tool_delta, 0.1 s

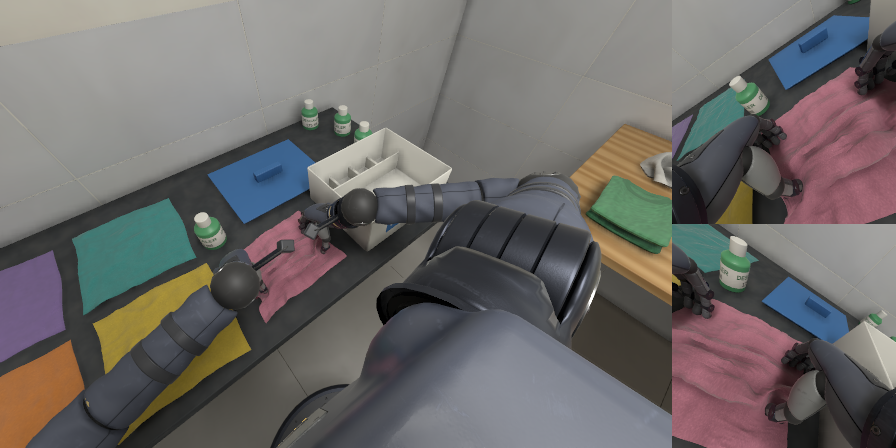R -57 586 409, -13 99 -8, -63 -2 77, 68, tips 16 7 124, 21 88 125, 4 91 125, -13 92 121, -27 88 110. L -191 586 300, 11 99 11, 63 2 -78, 65, tips 16 -7 125, 21 -88 126, 4 -87 125, -12 -89 121, -27 -89 109. Base. Head -48 52. Camera 601, 0 79 62, 100 0 0

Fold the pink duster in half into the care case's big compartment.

R500498503500500500512t499490499i500500500m500503500r500498501l499502499 L499502504499500500513t499512498i500500500m500498501r500501500l500499500 B500500500
